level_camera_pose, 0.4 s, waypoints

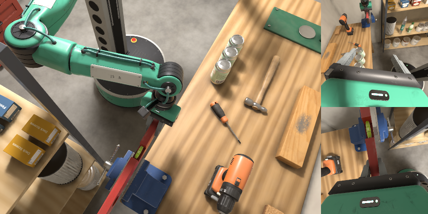R 14 737 245, -18 91 -37, -88 2 48, 22. L 273 571 812, -42 53 -74, -75 25 61, 110. Camera 937, 5 91 40, 100 -5 0
R503684311482591463412502548022 L568643453458553426425525561110

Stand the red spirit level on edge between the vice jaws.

R499689306481590462412502548000
